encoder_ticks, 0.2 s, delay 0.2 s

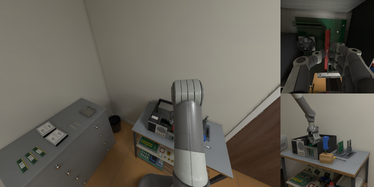R joints -9 38 -22 106 4 45 78, 585 -94 933, 0 -6 -100, -35 -93 6, 7, tips 0 -17 175, 30 14 178, 0 14 178, -30 14 178. Torso joints 817. Base. Camera 27 166 1700, 79 9 -61, 11 -99 0
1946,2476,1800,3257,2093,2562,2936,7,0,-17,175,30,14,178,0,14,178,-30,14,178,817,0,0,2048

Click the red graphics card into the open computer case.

1947,2474,1800,3257,2092,2564,2934,9,0,-19,175,30,16,178,0,16,178,-30,16,178,818,0,0,2048
